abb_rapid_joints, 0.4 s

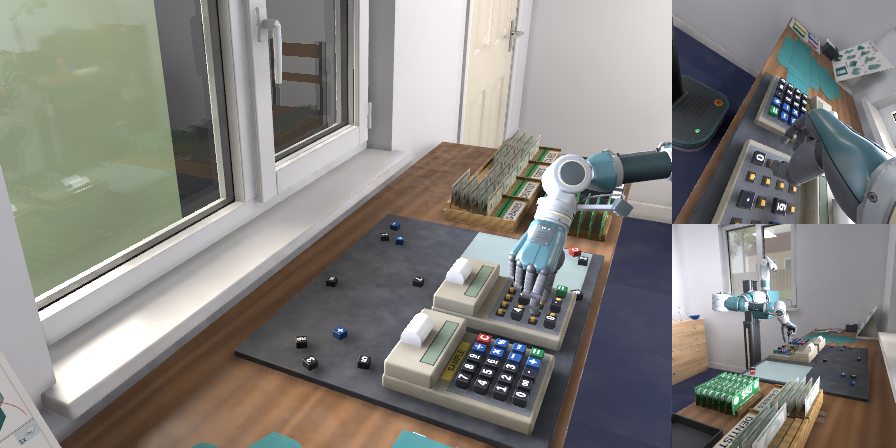R joints 97 94 -106 122 117 -63 -64, 344 -275 846, 0 0 -100, 15 99 0, 17, tips 15 24 124, 15 69 125, 6 44 72, -10 40 65, -21 39 59. Torso joints 594. Base. Camera 224 684 1413, 43 -80 -42, -88 -47 -1
MoveAbsJ [96.6,94.5,-106.0,121.7,117.4,-62.7,-63.7], vmax, fine, tool0;
g_MoveTo 17.4;
Set_thumb [15.0,24.3,124.0];
Set_index [15.4,69.2,125.2];
Set_middle [5.9,44.3,71.5];
Set_ring [-9.8,40.3,64.8];
Set_little [-21.4,39.1,59.3];
Set_torso [593.6];
Set_base [0.0,0.0,0.0];

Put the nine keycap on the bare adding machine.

MoveAbsJ [96.0,84.4,-103.6,123.7,95.0,-47.6,-14.8], vmax, fine, tool0;
g_MoveTo 17.1;
Set_thumb [15.2,24.9,124.2];
Set_index [15.3,68.7,125.2];
Set_middle [6.1,44.2,73.9];
Set_ring [-9.8,40.3,66.0];
Set_little [-21.0,39.0,59.4];
Set_torso [598.8];
Set_base [0.0,0.1,0.0];
